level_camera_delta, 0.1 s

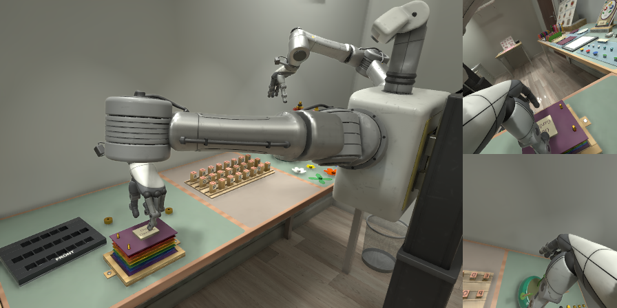R 210 252 1354, 0 100 0, -31 0 95, 104, tips 9 -10 133, 25 112 135, 7 113 135, -11 113 131. L -203 452 673, -10 99 -12, -71 1 70, 35, tips 14 -16 126, 17 -88 129, 7 -47 88, -11 -43 71. Base. Camera 569, 2 36 93, 100 -5 0

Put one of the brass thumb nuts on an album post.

R500500500 L500500500500500500552t495524508i507478507m499452546r499500499 B500500500
